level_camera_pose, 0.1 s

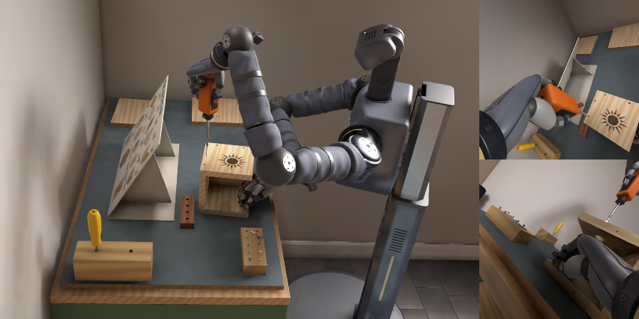R 104 1054 1341, -57 66 -48, -50 -75 -43, 0, tips 14 52 121, 22 57 126, 3 55 126, -12 50 122, -28 49 109. L -33 702 1352, 2 100 2, 77 0 -64, 36, tips 16 -19 124, 25 -70 125, 7 -70 125, -10 -43 56, -22 -42 51. Base. Camera 1093, 4 55 83, 100 -8 0
R526763585443566452450425457000t500500500i500500500m500500500r500500500l500500500 L492676588502600502577500436036t500500500i500500500m500500500r500500500l500500500 B500500500

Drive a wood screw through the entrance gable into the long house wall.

R525766585444567452449426457000t502499501i499494498m501493497r499498499 L491680588502600502577500436021t504465489i497517495m498517494l501501501
